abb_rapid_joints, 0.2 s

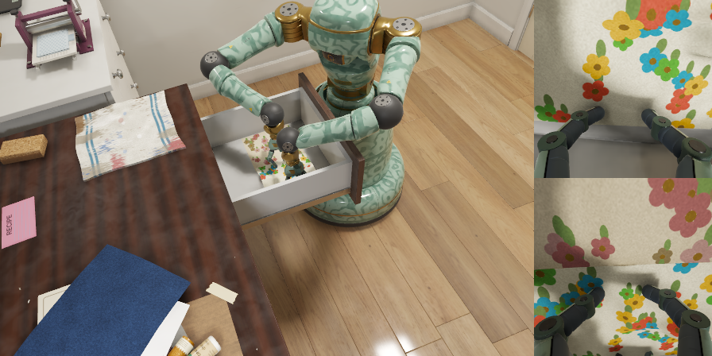R joints 96 42 -98 115 68 -69 -59, 428 -76 561, 15 15 -98, -71 70 0, 27, tips 0 -19 96, 0 19 96. L joints 102 12 -102 80 -104 81 -151, 504 10 563, 13 15 -98, -75 66 0, 27, tips 0 19 97, 0 -19 97. Torso joints 71. Camera 1202 358 1528, -55 -35 -76, -43 90 -10
T_ROB_R: MoveAbsJ [96.2,42.4,-97.6,115.4,68.5,-69.4,-58.6], vmax, fine, tool0;
T_ROB_R: g_MoveTo 27.4;
T_ROB_R: Set_thumb [0.0,-19.1,96.3];
T_ROB_R: Set_index [0.0,19.2,96.4];
T_ROB_L: MoveAbsJ [102.0,12.5,-101.9,79.9,-103.9,81.3,-150.7], vmax, fine, tool0;
T_ROB_L: g_MoveTo 27.3;
T_ROB_L: Set_thumb [0.0,19.4,96.7];
T_ROB_L: Set_index [0.0,-18.8,97.0];
Set_torso [70.7];

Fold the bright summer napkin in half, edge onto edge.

T_ROB_R: MoveAbsJ [95.8,42.4,-97.8,115.1,68.1,-69.1,-58.7], vmax, fine, tool0;
T_ROB_R: g_MoveTo 28.1;
T_ROB_R: Set_thumb [0.0,-19.7,96.7];
T_ROB_R: Set_index [0.0,19.9,96.7];
T_ROB_L: MoveAbsJ [101.6,12.3,-102.1,79.4,-104.2,80.9,-151.0], vmax, fine, tool0;
T_ROB_L: g_MoveTo 27.7;
T_ROB_L: Set_thumb [0.0,19.6,96.8];
T_ROB_L: Set_index [0.0,-19.1,97.1];
